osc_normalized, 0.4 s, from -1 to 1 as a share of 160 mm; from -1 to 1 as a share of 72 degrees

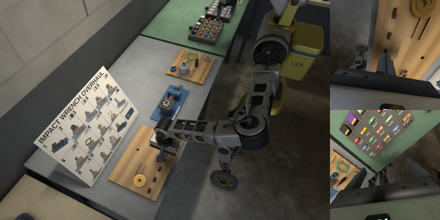R 330 -431 189, 0 0 -100, -50 -87 0, 110. L 309 537 54, 0 1 -100, 100 0 0, 2. Base. Camera 131 927 911, 25 -56 -79, -91 -41 0

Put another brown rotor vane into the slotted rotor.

[0.000, 0.000, 0.000, 0.000, 0.000, 0.000, -1.00, 0.000, 0.001, 0.120, 0.000, 0.000, 0.000, 1.00, 0.000, 0.000, 0.000]
